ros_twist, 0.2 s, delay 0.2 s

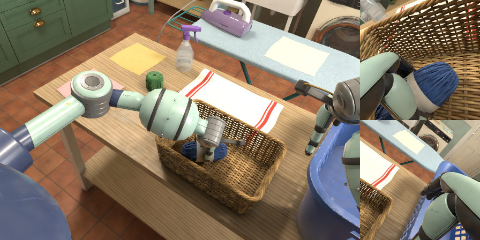R 602 -238 342, 0 0 -100, 100 0 0, 96, tips 15 -12 123, 21 106 124, 4 106 125, -13 107 122. L 616 11 41, -9 -6 -99, -81 -57 11, 56, tips 15 -12 124, 21 -83 125, 4 -83 126, -13 -84 122. Camera 101 -187 772, 59 35 -73, 57 -82 7

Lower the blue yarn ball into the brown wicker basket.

right_twist: {linear: {x: 0.000, y: 0.000, z: 0.000}, angular: {x: 0.00, y: 0.00, z: 0.00}}
right_gripper: {position: 0.096}
right_thumb: {thumb_x: 0.000, thumb_y: 0.000, thumb_z: 0.000}
right_index: {index_x: 0.000, index_y: 0.000, index_z: 0.000}
right_middle: {middle_x: 0.000, middle_y: 0.000, middle_z: 0.000}
right_ring: {ring_x: 0.000, ring_y: 0.000, ring_z: 0.000}
left_twist: {linear: {x: -0.001, y: 0.000, z: -0.005}, angular: {x: 0.00, y: 0.00, z: 0.00}}
left_gripper: {position: 0.041}
left_thumb: {thumb_x: 0.005, thumb_y: 0.006, thumb_z: 0.001}
left_index: {index_x: 0.000, index_y: 0.000, index_z: 0.000}
left_middle: {middle_x: 0.000, middle_y: 0.000, middle_z: 0.000}
left_ring: {ring_x: 0.000, ring_y: 0.000, ring_z: 0.000}
